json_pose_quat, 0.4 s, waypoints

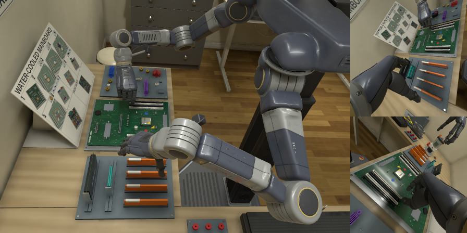R 475 -72 65, 0 1 -100, -24 97 0, 10, tips 15 29 125, 15 65 125, 6 43 73, -10 40 65, -22 39 59. L 413 309 192, 0 0 -100, -71 70 0, 96, tips 15 12 123, 21 -106 124, 4 -106 125, -13 -107 122, -28 -104 102. Base. Camera 424 746 825, -12 -69 -72, -99 6 10
{"right": {"position": [0.475, -0.072, 0.065], "rotation": [0.001, -0.123, 0.992, 0.002], "gripper": 0.010, "thumb": [0.015, 0.029, 0.125], "index": [0.015, 0.065, 0.125], "middle": [0.006, 0.043, 0.073], "ring": [-0.010, 0.040, 0.065], "little": [-0.022, 0.039, 0.059]}, "left": {"position": [0.413, 0.309, 0.192], "rotation": [0.001, 0.385, -0.923, 0.000], "gripper": 0.096, "thumb": [0.015, 0.012, 0.123], "index": [0.021, -0.106, 0.124], "middle": [0.004, -0.106, 0.125], "ring": [-0.013, -0.107, 0.122], "little": [-0.028, -0.104, 0.102]}, "base": [0.000, 0.000, 0.000]}

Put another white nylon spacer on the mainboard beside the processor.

{"right": {"position": [0.508, -0.231, 0.064], "rotation": [0.000, -0.052, 0.999, 0.002], "gripper": 0.011, "thumb": [0.015, 0.028, 0.125], "index": [0.015, 0.065, 0.126], "middle": [0.006, 0.044, 0.073], "ring": [-0.010, 0.041, 0.065]}, "left": {"rotation": [0.001, 0.385, -0.923, -0.001]}}
